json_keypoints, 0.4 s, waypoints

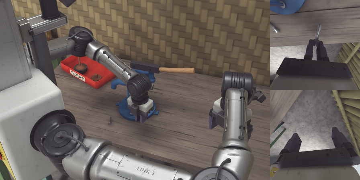R 461 -401 357, 0 0 -100, 0 -100 0, 94. L 470 28 110, 3 1 -100, 26 -97 -1, 14. Base. Camera -169 -809 1083, 47 63 -62, 79 -62 -4
{"right": {"points": [460.8, -400.6, 477.3, 460.9, -343.8, 357.2, 460.9, -457.8, 357.4]}, "left": {"points": [466.6, 25.9, 230.0, 474.7, 11.1, 110.0, 465.8, 44.1, 110.1]}, "base": [0.0, 0.0, 0.000]}

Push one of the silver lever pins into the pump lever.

{"right": {"points": [461.0, -400.5, 477.1, 460.9, -343.6, 357.0, 461.0, -457.6, 357.2]}, "left": {"points": [518.6, 68.3, 373.8, 536.9, 63.8, 254.5, 523.5, 87.1, 254.6]}, "base": [-0.1, 0.0, 0.000]}
